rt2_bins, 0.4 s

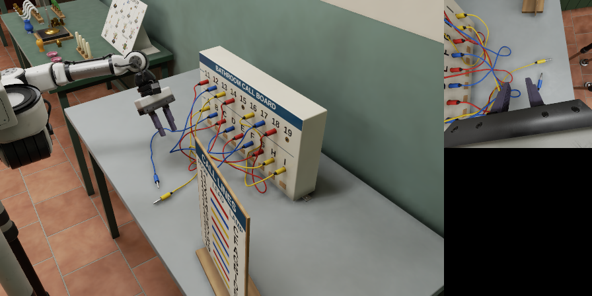R 639 107 175, 9 -51 -86, -99 -14 -2, 32. Base. Camera 205 -852 885, 44 66 -60, 83 -56 -2

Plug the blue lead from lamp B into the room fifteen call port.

0 96 131 61 125 128 61 182 128 128 128
